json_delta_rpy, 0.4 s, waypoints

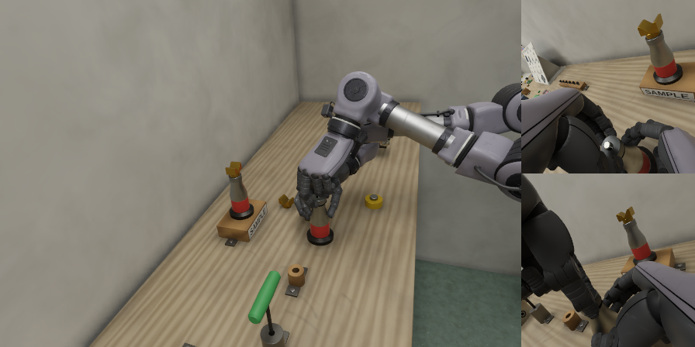R 660 178 67, -31 84 -45, 94 34 0, 31, tips 15 23 124, 22 68 125, 5 72 125, -12 43 56, -28 40 51. L 658 183 111, 0 -1 -100, -44 -90 1, 22, tips 15 -28 124, 22 -65 125, 5 -64 125, -11 -40 60, -27 -37 54. Base. Camera 415 735 522, 49 -72 -49, -86 -50 -13

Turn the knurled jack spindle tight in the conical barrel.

{"right": {"position": {"x": -0.2, "y": 0.7, "z": -0.7}, "rotation": {"roll": 0.0, "pitch": 0.0, "yaw": -0.6}, "grip": 0.17, "thumb": {"thumb_x": 3.0, "thumb_y": 31.0, "thumb_z": -11.0}, "index": {"index_x": -0.9, "index_y": -16.9, "index_z": -4.7}, "middle": {"middle_x": 0.0, "middle_y": -13.9, "middle_z": -4.3}, "ring": {"ring_x": 0.2, "ring_y": -0.9, "ring_z": -0.1}, "little": {"little_x": 0.4, "little_y": -0.8, "little_z": -0.1}}, "left": {"position": {"x": -0.2, "y": 0.1, "z": 0.2}, "rotation": {"roll": 0.1, "pitch": -0.2, "yaw": -52.7}, "grip": 0.07, "thumb": {"thumb_x": 3.1, "thumb_y": -28.1, "thumb_z": -10.7}, "index": {"index_x": -1.0, "index_y": 14.7, "index_z": -4.8}, "middle": {"middle_x": 0.0, "middle_y": 12.3, "middle_z": -4.8}, "ring": {"ring_x": 0.0, "ring_y": -1.0, "ring_z": -3.0}, "little": {"little_x": 0.0, "little_y": -1.0, "little_z": -2.0}}, "base": {"forward": 0.1, "left": 0.4, "turn_left": 0.0}}
